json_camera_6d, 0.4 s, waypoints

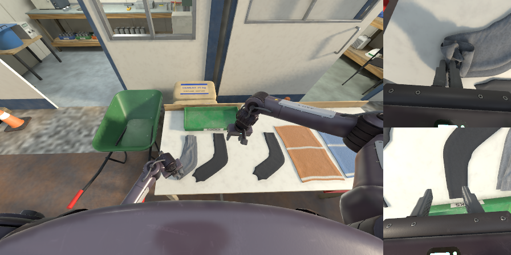R 236 61 716, 0 51 86, -100 -3 2, 55. L -99 273 770, 7 54 84, 83 -50 25, 5. Base. Head 0 54. Camera 1637, 0 -58 -81
{"right": {"position": [0.236, 0.061, 0.716], "rotation": [-0.034, 0.861, -0.508, -0.999, -0.029, 0.018], "gripper": 0.055}, "left": {"position": [-0.099, 0.273, 0.770], "rotation": [-0.558, -0.675, 0.483, 0.827, -0.503, 0.252], "gripper": 0.005}, "base": [0.000, 0.000, 0.000], "head": [-0.001, 0.948]}

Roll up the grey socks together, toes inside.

{"right": {"position": [0.237, 0.061, 0.716], "rotation": [-0.034, 0.861, -0.508, -0.999, -0.029, 0.018], "gripper": 0.055}, "left": {"position": [-0.076, 0.242, 0.756], "rotation": [-0.557, -0.677, 0.480, 0.817, -0.345, 0.462], "gripper": 0.001}, "base": [0.000, 0.000, 0.000], "head": [-0.001, 0.949]}
